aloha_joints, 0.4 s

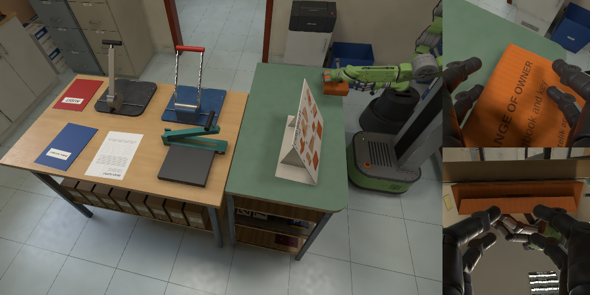R joints -63 -32 34 67 -81 -74 45, 434 7 43, 100 3 0, -3 100 -1, 35, tips 19 -24 146, 18 27 148, -18 25 147, -18 -34 148. L joints -2 -6 71 17 78 -86 40, 577 -14 61, 19 -77 -61, -92 -36 16, 79, tips 18 48 147, 18 -47 147, -18 -48 147, -18 47 147. Torso joints 772. Base. Camera 882 1388 1075, 18 -58 -79, -97 -22 -6
[-0.041, -0.102, 1.237, 0.300, 1.358, -1.496, 0.707, 0.63, 0.018, 0.048, 0.147, 0.018, -0.047, 0.147, -0.018, -0.048, 0.147, -0.018, 0.047, 0.147, -1.094, -0.567, 0.598, 1.167, -1.406, -1.299, 0.778, 0.28, 0.019, -0.024, 0.146, 0.018, 0.027, 0.148, -0.018, 0.025, 0.147, -0.018, -0.034, 0.148, 0.772, 0.000, 0.000, 0.000]

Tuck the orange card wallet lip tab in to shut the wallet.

[-0.044, -0.117, 1.263, 0.307, 1.350, -1.502, 0.723, 0.77, 0.018, 0.059, 0.147, 0.018, -0.058, 0.147, -0.018, -0.053, 0.147, -0.018, 0.055, 0.148, -1.094, -0.566, 0.597, 1.167, -1.406, -1.299, 0.778, 0.28, 0.018, -0.024, 0.146, 0.018, 0.027, 0.148, -0.018, 0.024, 0.146, -0.018, -0.034, 0.148, 0.772, 0.000, 0.000, 0.000]
